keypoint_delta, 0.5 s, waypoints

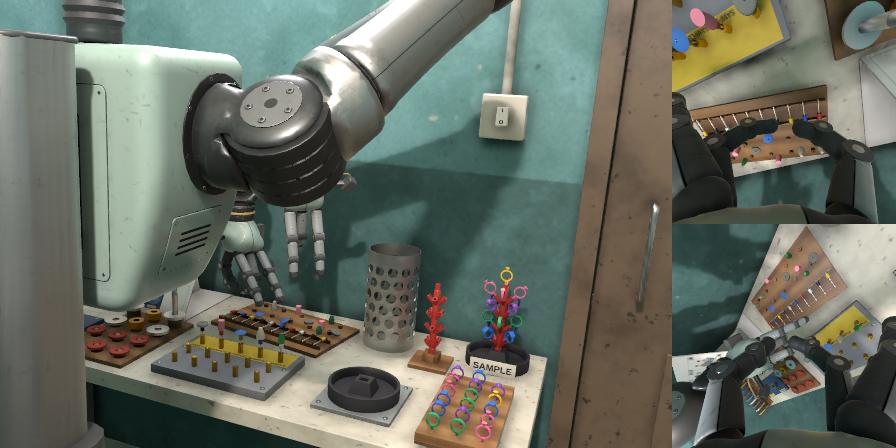R -63 276 1121, -11 88 46, 29 48 -83, 14, tips 0 -19 144, 23 102 129, 0 13 145, -23 102 129. L -168 417 1198, 2 100 -4, -66 4 75, 15, tips 0 18 129, 23 -102 129, 0 -14 130, -23 -102 129. Base. Camera 500, 1 22 98, 100 -5 0

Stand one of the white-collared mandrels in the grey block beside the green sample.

R522523489439485492462494500t500502501i500500501m500503501r500500501 L537521493501499495502500509t500498500i500499499m500500500r500499499 B500500500
